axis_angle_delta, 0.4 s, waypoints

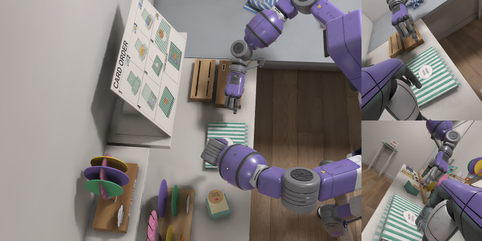R 521 -109 93, 7 44 -89, 15 88 45, 0, tips 21 44 80, 17 48 124, 6 44 74, -10 40 66. L 550 128 128, -4 16 -99, -9 98 16, 47, tips 16 -4 125, 15 -89 126, 6 -44 74, -10 -40 67. Base. Camera 475 878 1596, 14 -52 -84, -99 -11 -9

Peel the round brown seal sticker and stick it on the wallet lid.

right position: 0.0 0.0 0.0; thumb: 0.0 0.0 0.0; index: 0.0 0.0 0.0; middle: 0.0 0.0 0.0; ring: 0.0 0.0 0.0
left position: 0.8 2.8 0.2; rotation: 0.88 0.16 0.44 16.6; gripper: 2.5; thumb: 0.0 -1.2 0.0; index: 0.0 2.0 0.0; middle: 0.0 0.0 0.0; ring: 0.0 0.0 0.1
